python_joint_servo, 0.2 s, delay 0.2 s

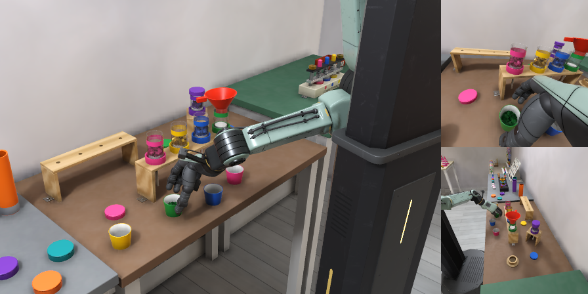R joints -72 -20 97 -44 -62 117, 303 275 51, 14 40 -91, 94 -34 0, 84, tips 19 6 149, 31 109 150, 8 107 150, -13 48 80. Torso joints 825. Camera -603 738 733, 74 -49 -47, -54 -84 2
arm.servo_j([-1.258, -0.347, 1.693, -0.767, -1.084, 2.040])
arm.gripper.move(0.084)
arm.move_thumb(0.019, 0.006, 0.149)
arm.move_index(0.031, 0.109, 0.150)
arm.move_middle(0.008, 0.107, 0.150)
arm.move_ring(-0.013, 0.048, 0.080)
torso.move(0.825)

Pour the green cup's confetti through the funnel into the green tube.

arm.servo_j([-1.254, -0.319, 1.625, -0.782, -1.055, 2.068])
arm.gripper.move(0.052)
arm.move_thumb(0.019, 0.023, 0.149)
arm.move_index(0.031, 0.093, 0.150)
arm.move_middle(0.008, 0.089, 0.150)
